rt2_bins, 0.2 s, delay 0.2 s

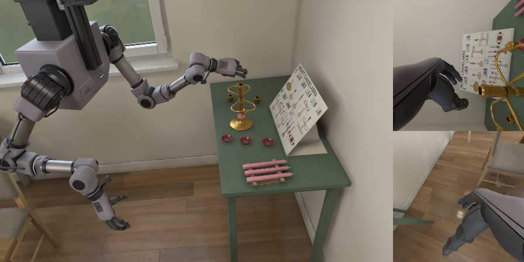R 242 -297 70, 36 55 -75, 26 -84 -48, 96, tips 15 -12 123, 26 105 124, 5 106 125, -16 106 122, -40 102 103. L 602 390 308, 42 65 -63, -91 33 -26, 45, tips 15 -17 125, 23 -76 125, 5 -77 125, -11 -40 66, -27 -38 60. Base. Camera 785 -926 1033, -25 74 -62, 97 23 -10

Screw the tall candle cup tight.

0 128 128 128 128 128 128 0 128 128 128 128 128 128 128 128 128 128 128 128 128 128 128 130 132 126 108 129 148 137 128 128 128 128 128 128 128 128 128 128 128 128 128 128 128 128 128 128
